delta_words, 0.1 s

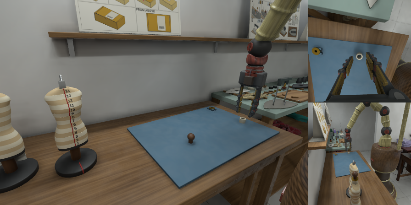R 425 284 682, 0 100 0, 64 0 -77, 45. Camera 355, 0 34 94, 100 -1 0

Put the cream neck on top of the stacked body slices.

R left 2 down 1
